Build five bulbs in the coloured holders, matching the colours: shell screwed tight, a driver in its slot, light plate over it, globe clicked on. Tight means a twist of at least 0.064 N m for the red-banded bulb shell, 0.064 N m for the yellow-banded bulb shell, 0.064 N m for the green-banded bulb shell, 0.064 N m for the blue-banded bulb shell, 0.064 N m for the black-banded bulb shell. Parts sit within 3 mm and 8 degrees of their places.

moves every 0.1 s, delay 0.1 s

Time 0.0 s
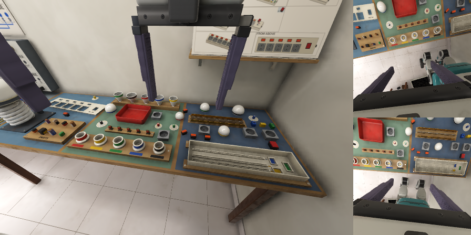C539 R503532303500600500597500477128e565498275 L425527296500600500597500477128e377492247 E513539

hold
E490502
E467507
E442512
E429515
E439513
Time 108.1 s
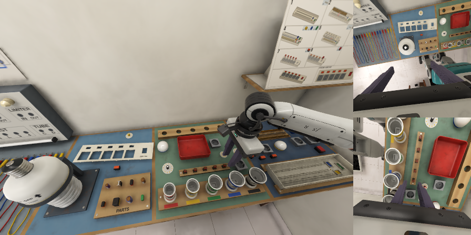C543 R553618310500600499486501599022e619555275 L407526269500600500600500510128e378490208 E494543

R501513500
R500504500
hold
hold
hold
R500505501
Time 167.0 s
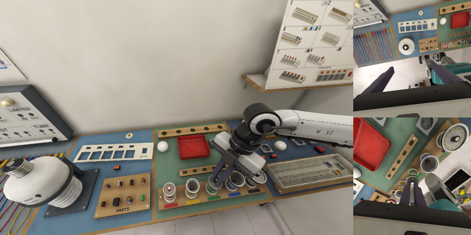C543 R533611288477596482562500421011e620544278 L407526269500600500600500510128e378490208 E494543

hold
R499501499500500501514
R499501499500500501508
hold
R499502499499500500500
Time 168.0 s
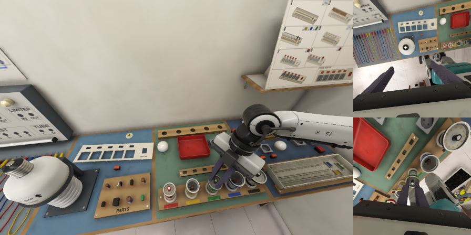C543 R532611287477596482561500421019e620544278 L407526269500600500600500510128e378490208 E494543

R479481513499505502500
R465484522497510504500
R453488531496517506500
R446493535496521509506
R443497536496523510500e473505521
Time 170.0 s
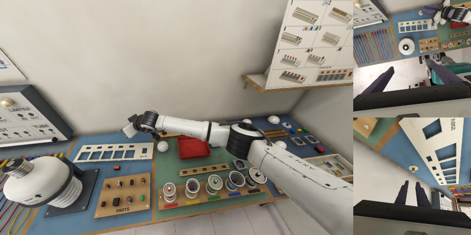C543 R433618357437563546440499420025e544568298 L407526269500600500600500510128e378490208 E494543

R499507502
hold
R500501500
hold
hold
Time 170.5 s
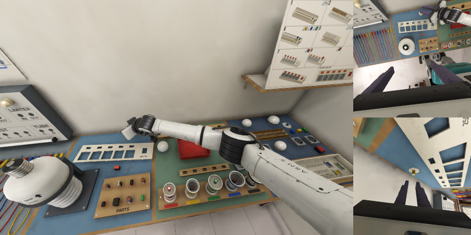C543 R431622359437562547440500420025e541569297 L407526269500600500600500510128e378490208 E494543

hold
R500508501
R499516501
R499518500
R500515500
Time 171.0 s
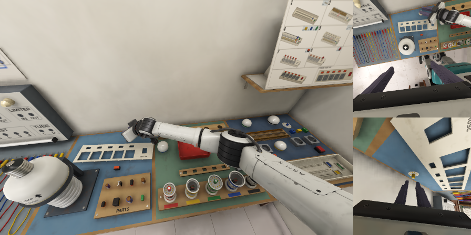C543 R430627359437562547440500420025e539571295 L407526269500600500600500510128e378490208 E494543

R501510500
R500505500
hold
hold
R500500500500500500475
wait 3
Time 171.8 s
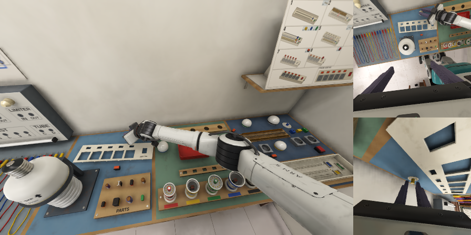C543 R431630359437562547440500420025e538572294 L407526269500600500600500510128e378490208 E494543

hold
hold
hold
hold
R500490499
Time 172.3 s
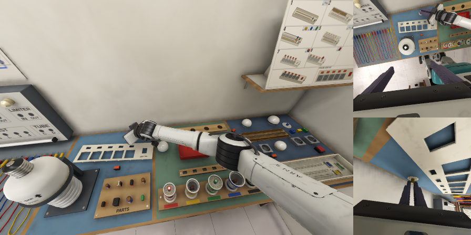C543 R431630359437562547440500420011e538572294 L407526269500600500600500510128e378490208 E494543

R503479498e510490509
R510465491500498499500
R520457481499494498500
R530457471498489497500
R537464464497484496500
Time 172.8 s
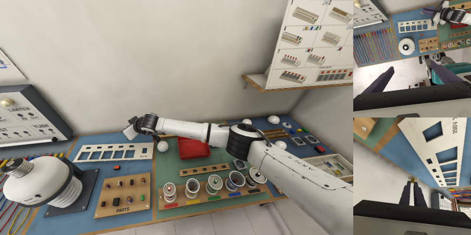C543 R437613353436563543445501417011e554564301 L407526269500600500600500510128e378490208 E494543

R541471459497481495500
R544476456497479495500
R546480454497478494500
R547484453497478494500
R548488453497478493500
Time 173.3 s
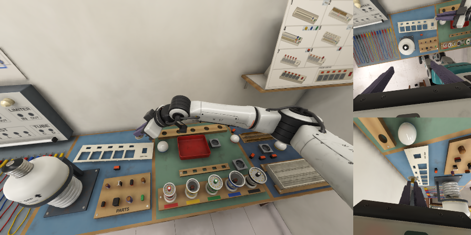C543 R458600332432570520474502403011e578555302 L407526269500600500600500510128e378490208 E494543

R550490453498477493500
R550493453499477494500e538487485
R550496453500478494500
R551499453500479494500
R551503454500481494500
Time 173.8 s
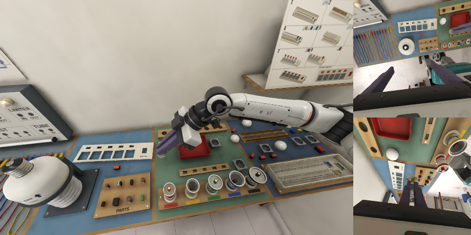C543 R488595304439579490518502402011e604547292 L407526269500600500600500510128e378490208 E494543

R549509456500484495500
R544515461500488496500
R529518474499493498500
R515517487
R506511495
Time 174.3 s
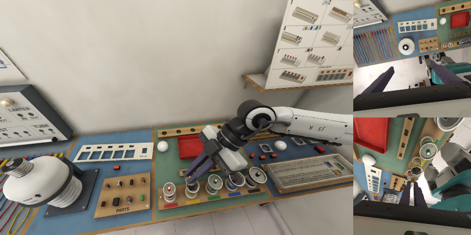C543 R510602285448582478539500408011e618548279 L407525269500600500600500510128e378490208 E494543

hold
hold
hold
hold
R500504501
R500508502
